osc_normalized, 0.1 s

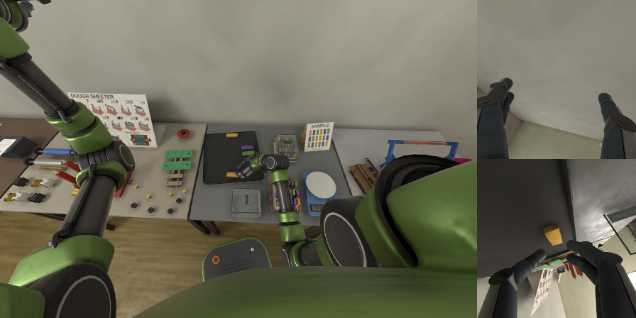R 489 -117 54, 12 73 -67, -91 35 22, 31, tips 0 -25 146, 12 24 147, -12 23 147. L 714 346 728, 94 17 28, 26 16 -95, 126, tips 0 75 145, 12 -74 147, -12 -74 147. Base. Head -14 57. Camera 102 -16 781, 53 -13 -84, -24 -97 0

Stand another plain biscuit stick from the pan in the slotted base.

[0.000, 0.003, -0.010, 0.000, 0.002, -0.014, 0.50, 0.000, 0.000, 0.000, 0.000, 0.000, 0.000, 0.000, 0.000, 0.000, 0.000, 0.000, 0.000, 0.000, 0.000, 0.000, -1.00, 0.000, 0.000, 0.000, 0.000, 0.000, 0.000, 0.000, 0.000, 0.000, 0.000, 0.000, 0.000, 0.000, 0.000]
